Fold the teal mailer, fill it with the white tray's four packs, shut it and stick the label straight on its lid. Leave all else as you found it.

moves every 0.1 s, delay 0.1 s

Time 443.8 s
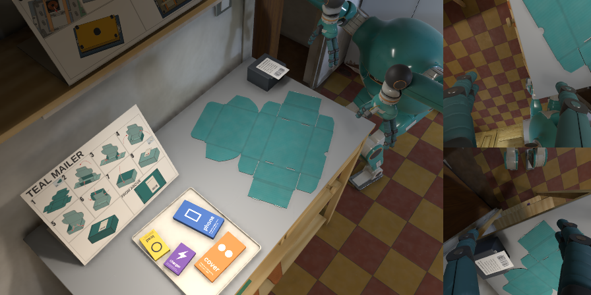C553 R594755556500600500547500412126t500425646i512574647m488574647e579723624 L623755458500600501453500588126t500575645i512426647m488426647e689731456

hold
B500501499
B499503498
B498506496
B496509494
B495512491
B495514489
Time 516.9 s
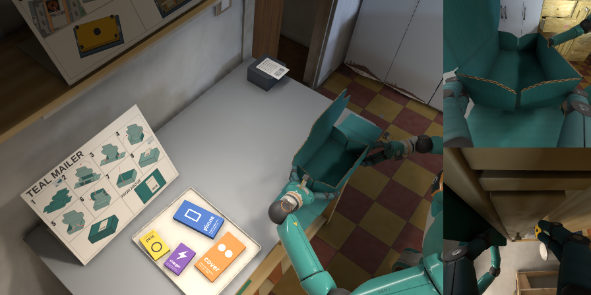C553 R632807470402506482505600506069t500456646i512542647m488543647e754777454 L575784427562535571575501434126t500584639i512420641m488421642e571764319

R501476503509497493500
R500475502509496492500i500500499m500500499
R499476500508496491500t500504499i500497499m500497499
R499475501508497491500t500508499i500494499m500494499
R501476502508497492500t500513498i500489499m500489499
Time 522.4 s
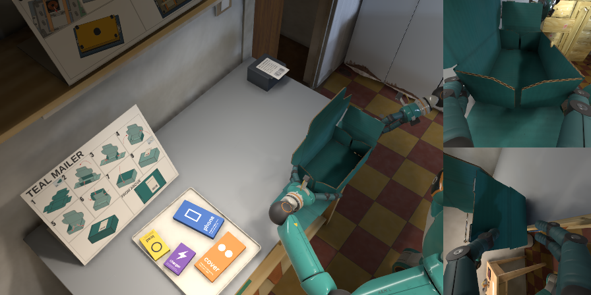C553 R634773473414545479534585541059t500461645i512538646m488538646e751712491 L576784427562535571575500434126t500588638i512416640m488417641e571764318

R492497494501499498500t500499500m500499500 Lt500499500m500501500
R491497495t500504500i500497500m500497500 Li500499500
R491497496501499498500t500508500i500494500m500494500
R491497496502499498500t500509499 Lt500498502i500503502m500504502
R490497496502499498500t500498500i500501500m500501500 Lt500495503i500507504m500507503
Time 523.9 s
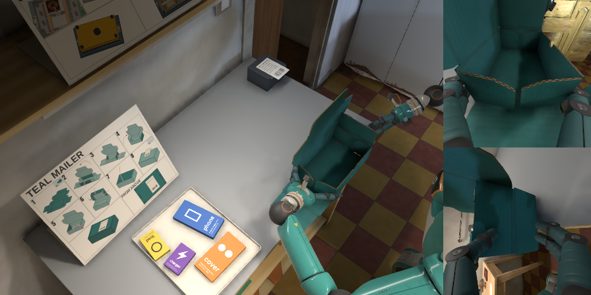C553 R624770468416550478537582544063t500458646i512538646m488538646e733699497 L576784427562535571575501434126t500588638i512415640m488418641e571764318

R482497487497502503500t500495500i500503500m500503500
R483499489502502499500 Lt500498501i500505502m500503502
R484502492508501494500t500498500 Lt500497502i500506503m500506503
R487504495512501490500 Li500506503
R489505498514502488500t500501500
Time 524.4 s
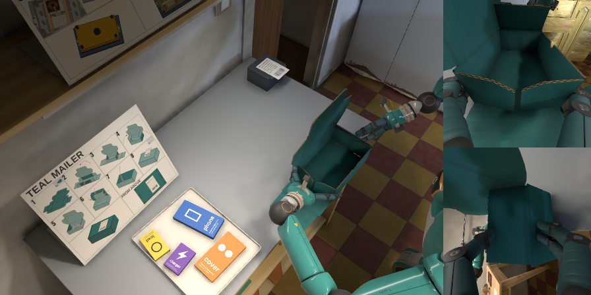C553 R615769462415549481538582543071t500453646i512541646m488542646e720696499 L575784427562535571575501434126t500587638i512415639m488417641e571765318

R490505499515502488500t500503500i500497500m500496500e451462488 Li500503502
R491506499516502488500t500507500i500495500m500494500e453466485
R492507500516502488500e455474483 Lm500504502
R491508500516501488500t500506500i500496500m500494500e458480483 Lt500498501i500502501m500503501
R492511500515501488500t500506500i500496500m500493500e458487482 Lt500499501i500501501m500502501
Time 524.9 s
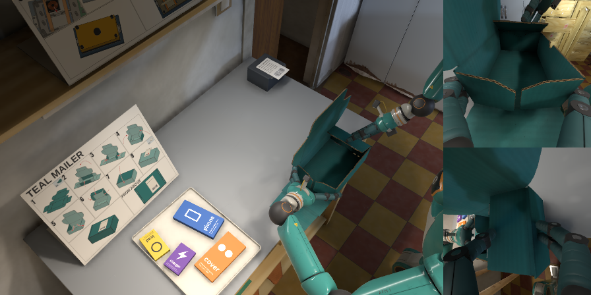C553 R611772462428569500554557561066t500457646i512538646m488542646e695678493 L575784427561535571575501434126t500587638i512416640m488418641e571764318

R493510500515501489500t500506500i500496500m500493500e461491482 Li500501500m500501500
R494511501514501489500i500496499m500493500e465495483 Lt500499500i500501500
R496511501513501490500t500506499i500495499m500492500e469499485 Lt500499500i500501500
R497511501512501491500t500507499i500494500m500491500e473504488 Li500499500m500501501
R498513501511501491500t500508499i500494500m500491500e476508491 Lt500499501i500504502m500504502
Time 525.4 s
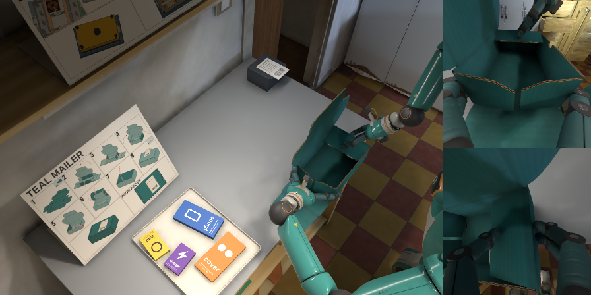C553 R608778462443579520564527572055t500463645i512533646m488537646e676674484 L575784427561535571575501434126t500587638i512414639m488417640e571764318

R499511502509500493500t500508499i500493500m500491499e480505490 Lt500496502i500508504m500508504
R500512503506500495500t500508499i500491499m500490499 Lt500493504i500511506m500511505
R500513503505500495500t500508499i500490499m500490499 Lt500494503i500508504m500509504
R501513502505500495500t500508499i500490498m500490499 Lt500495503
R501512502505500496500t500508499i500489498m500490499 Lt500496502i500506503m500507503
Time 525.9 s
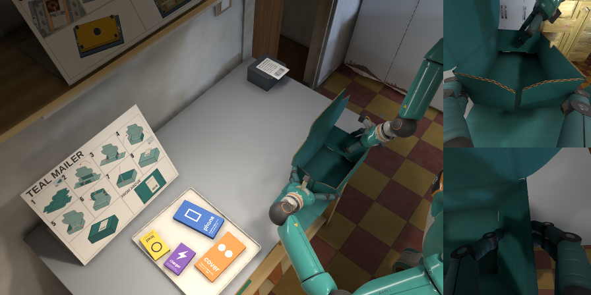C553 R608784463453582533566508575039t500471644i512527646m488529646e666676479 L575784427561535571576501435126t500586638i512416640m488418641e572764318

R501512502504500496500t500508499i500488498m500489498 Li500505503m500506503
Rt500508499i500488498m500489498 Lt500497502
R500504500t500508498i500487497m500489497
R501502500498499501500t500507498i500487497m500489498 Li500506503
R501501500497498502500t500507498i500487497m500489498e510505511 Li500505503
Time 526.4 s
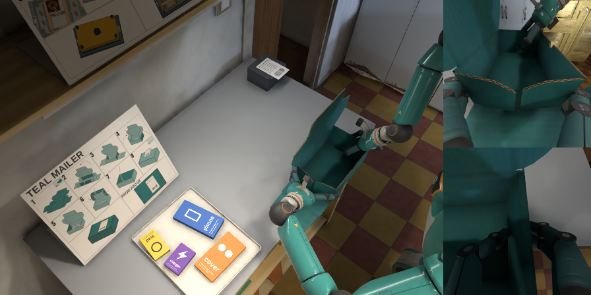C553 R609787465457582538566500575023t500480643i512520645m488521645e661678476 L575784427561535571576501435126t500587638i512416640m488419642e572764318

R501501501498498502500t500509498i500487497 Lt500497502i500503502m500503502
R501501502498498502500t500511497i500487496m500489497 Lt500498501i500501501m500502501
R501500502497497502500t500512496 Lm500501501
R502500503496497503500t500515494i500485495m500487496 Lt500499500i500501500m500501500
R502499503496497503500t500516494i500485495m500487496 Li500500499m500501500
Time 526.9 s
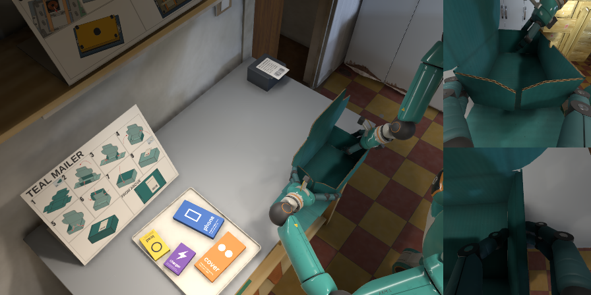C553 R610787465453582533563505577021t500480644i512517645m488518645e666679480 L575784427561535571576501435126t500587638i512415640m488418641e572765318

R502498503497496503500t500517493i500485495m500487496 Lm500501500
R502498503497496503500t500515495i500488497m500491498 Lt500498501i500502501m500502501
R502498502496497503500i500490497 Lt500496502i500506503m500505503
R502498502496496504500 Lt500493504i500510505m500509504
R502498502496496504500t500515494i500489497m500491498 Lt500491505i500510505m500511505
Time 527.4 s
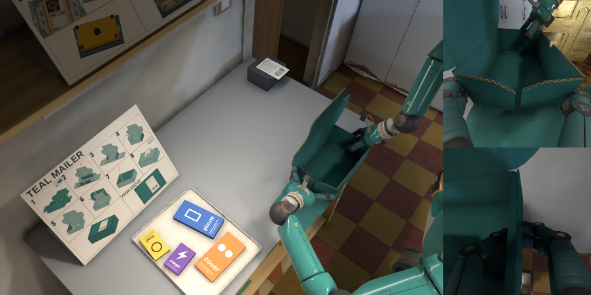C553 R611786467447581525558514580015t500481644i512513644m488514645e674680486 L576784427561535571575501434126t500587638i512415639m488417641e571764318

Lt500492504
Lt500494503i500506503m500507503
Lt500496503i500504503m500506503
Rt500516494 Lt500496502i500504502m500505502
Lt500496502i500504502
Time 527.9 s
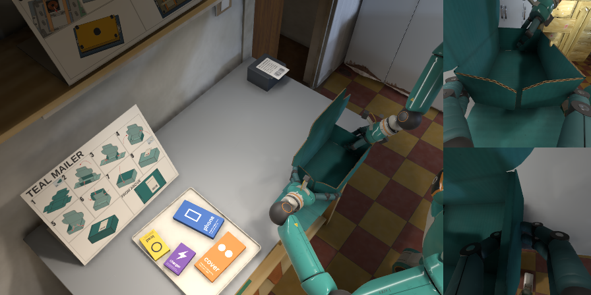C553 R611786467444580521555518581013t500482644i512511644m488512645e678681489 L575784427561535571576501434126t500586638i512418641m488420642e571764318

Lt500497502i500503502m500503502
Lt500498501i500501501m500502501
Lm500502501
Rt500514493i500489496m500491497 Lt500498501i500501500m500501500
Rt500512494i500490497m500492497 Lt500499501i500501500m500500501
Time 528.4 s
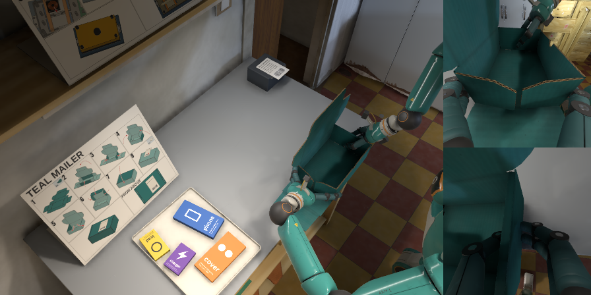C553 R611786467444580521555518581010t500484644i512511644m488512645e678681488 L575784427561535571576501434126t500587638i512416640m488419642e571765318

Rt500508496i500494498m500495498 Lm500501500
Rt500501500i500499500m500499500 Lt500498502i500503502m500503502
Rt500497501i500503501m500503501 Lt500498501i500502501
Rt500496501i500504501m500504501 Li500501501m500502501
Rt500495500i500504500m500504500 Lt500499500i500500501m500501500
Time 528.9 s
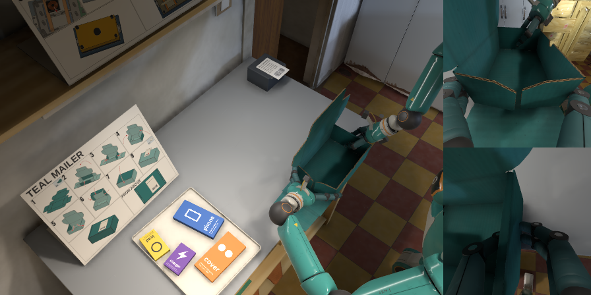C553 R611786467443580521555518581010t500485644i512511645m488512645e678681489 L575784427561535571575501434126t500588638i512416640m488418642e571764318

Rt500494500i500506500m500506500 Li500499500
Rt500492501i500511501m500510501 Lm500499500
Rt500493501m500509501 Lt500499501i500502500m500500501
Rm500507501 Lt500498501i500503501m500502501
Rt500497500 Lt500499501i500502501
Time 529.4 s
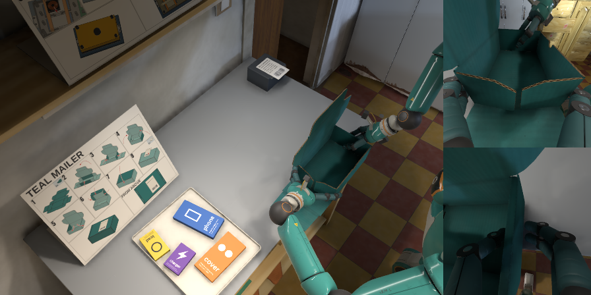C553 R611786467443580520555518582029t500476645i512522646m488522646e679681489 L576784427562535571575501434126t500588637i512414639m488416641e571765318

R498502499502502498500i500502500 Lt500498501
R493505493509509492500
R490507489513512488500t500501500i500500501
R495504492t500505499i500496500m500496500
R501500500501501499500t500504500i500500501m500500501 Li500502501
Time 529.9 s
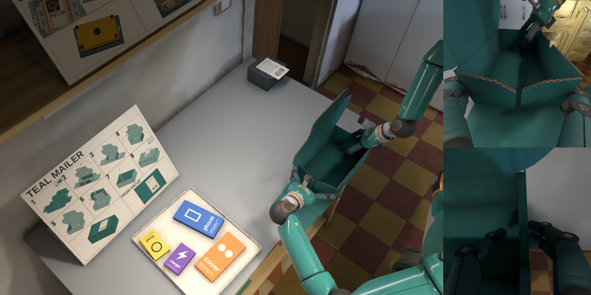C553 R609788465454582534564504577035t500473645i512526646m488525646e664679479 L576784427562535571575501434126t500587638i512415640m488418641e571764318

R504499504498499502500t500501500i500499500m500499500 Lt500498502i500503502m500503502
R503499503498498502500t500507498i500493498m500494498
R502499502497497502500t500515495i500486496m500487496 Li500502501
R502498502497497503500t500503501i500495500m500495500 Lt500498501i500501500m500501500
R502498502497497503500t500500502i500503501m500503501 Li500500499
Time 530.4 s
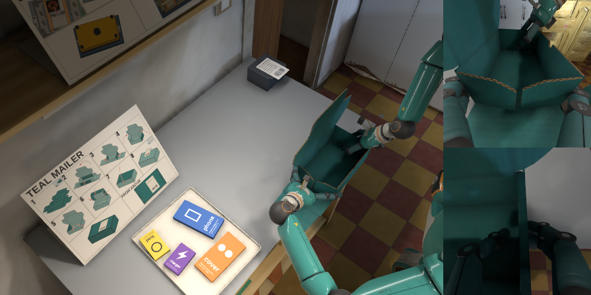C553 R610787466453582533563506577021t500482643i512520646m488521645e667679481 L576784427562535571575501434126t500588638i512416640m488418642e571764318

R502498501497497503500t500498503 Li500499500m500500499
R502499502497497503500t500502501 Li500499500
R502499502496496503500t500504500 Lt500499501i500499500
R502498503496496503500t500504500 Lm500499500
R502499503497497503500t500505500
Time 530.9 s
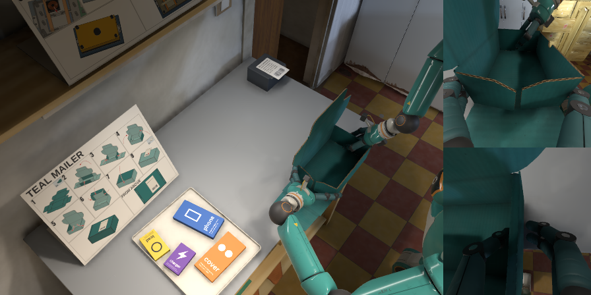C553 R611786466446581524558514580021t500485645i512523647m488523646e674680486 L576784427562535571575501434126t500588638i512414639m488418641e571764318

Rt500504500
Rt500502500 Lt500499500
Rt500504498i500495499m500496499
Rt500512494i500489497m500490497
Rt500520489i500483494m500483494
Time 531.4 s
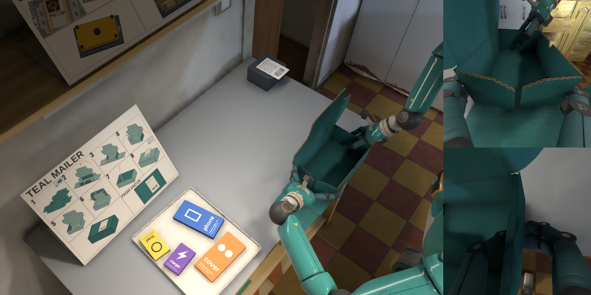C553 R611786467444580521555518582017t500489645i512522647m488523646e678681488 L576784427562535571575501434126t500587638i512414639m488416641e571764318

Rt500520488i500484494m500483494
Rt500519489i500483494m500485495 Lm500502501
hold
Rt500518490
Rm500486495
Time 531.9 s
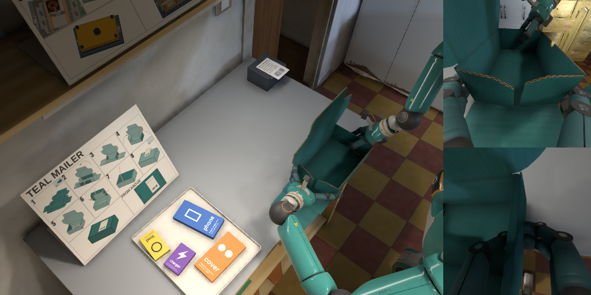C553 R611786467444580521555518581005t500495643i512516645m488516645e678681488 L576784427562535571575501434126t500588637i512414639m488416641e571764318

Li500501500
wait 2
Lt500499500i500499500m500501500
Lt500501499i500498499m500499499
Lt500503498i500497498m500497498
Lt500504497i500496497m500496497
Lt500506496i500494496m500492495
Lt500505496m500493495
